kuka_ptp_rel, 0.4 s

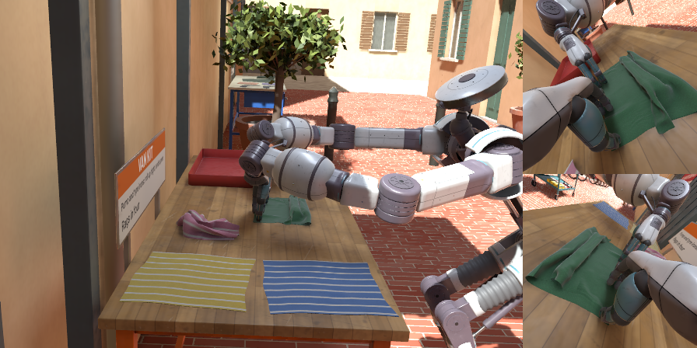R joints 121 25 -78 67 112 -72 -53, 879 0 871, 0 3 -100, -1 100 3, 54, tips 21 21 153, 30 95 155, 6 95 154. L joints 118 37 -71 65 111 -81 -64, 891 190 871, 1 -2 -100, -1 100 -2, 55, tips 21 -20 153, 30 -96 155, 6 -96 155. Torso joints 270. Base. Camera 881 1900 1459, 0 -97 -26, -100 -2 4

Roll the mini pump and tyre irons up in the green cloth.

R: PTP_REL {A1 -0.04, A2 -0.05, A3 0.14, A4 0.00, A5 -0.12, A6 -0.05, A7 0.08}
R: GRIP(49.9)
R: SET_thumb({thumb_x -0.1, thumb_y 3.4, thumb_z 0.7})
R: SET_index({index_x 0.1, index_y -1.7, index_z 0.0})
R: SET_middle({middle_x 0.0, middle_y -1.1, middle_z 0.0})
L: PTP_REL {A1 0.04, A2 -0.08, A3 0.00, A4 0.01, A5 -0.04, A6 0.02, A7 0.10}
L: GRIP(50.9)
L: SET_thumb({thumb_x 0.2, thumb_y -3.2, thumb_z 0.4})
L: SET_index({index_x 0.0, index_y 2.2, index_z 0.0})
L: SET_middle({middle_x 0.0, middle_y 1.1, middle_z 0.0})
